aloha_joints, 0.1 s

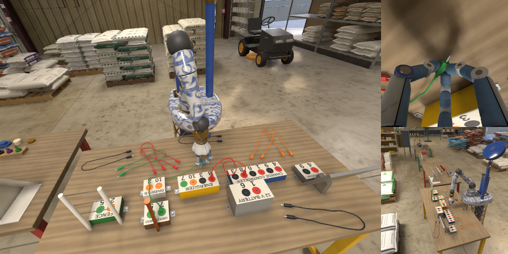R joints 16 39 18 130 -42 17 15, 398 0 28, 0 0 -100, 92 40 0, 9, tips 0 -17 146, 7 7 143, -8 7 143. Torso joints 582. Base. Camera 997 -111 714, -80 9 -60, 15 99 -6
[0.284, 0.679, 0.313, 2.272, -0.734, 0.292, 0.265, 0.06, 0.000, -0.017, 0.146, 0.007, 0.007, 0.143, -0.008, 0.007, 0.143, 0.582, 0.000, 0.000, 0.000]

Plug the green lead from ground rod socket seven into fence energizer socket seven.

[0.283, 0.648, 0.273, 2.344, -0.763, 0.238, 0.265, 0.00, 0.000, -0.010, 0.143, 0.005, 0.004, 0.141, -0.005, 0.002, 0.140, 0.582, 0.000, 0.000, 0.000]
